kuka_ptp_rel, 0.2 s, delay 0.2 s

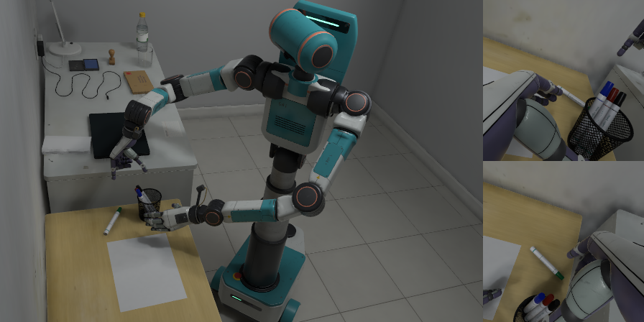R joints -6 60 12 112 52 -86 77, 417 -437 204, 2 45 -89, 50 -77 -38, 66, tips 15 -10 122, 16 103 119, 6 39 93, -10 33 83, -20 34 77. L joints 51 1 -95 67 42 -4 80, 410 -304 89, -36 -79 -50, -91 42 0, 93, tips 15 10 122, 21 -103 119, 4 -105 123, -13 -106 119, -28 -102 98. Torso joints 431. Camera 1488 370 1267, -76 -28 -59, -44 89 13

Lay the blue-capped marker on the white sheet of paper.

R: PTP_REL {A1 -2.08, A2 -1.02, A3 2.01, A4 0.14, A5 0.33, A6 1.98, A7 -1.74}
R: GRIP(54.2)
R: SET_thumb({thumb_x 0.0, thumb_y 6.9, thumb_z 0.0})
R: SET_index({index_x -0.4, index_y -6.4, index_z 1.9})
R: SET_ring({ring_x 0.1, ring_y -0.2, ring_z -1.4})
R: SET_little({little_x 1.1, little_y -0.5, little_z -2.3})
L: PTP_REL {A1 -0.60, A2 -1.76, A3 -0.64, A4 -2.66, A5 0.07, A6 1.14, A7 -0.20}
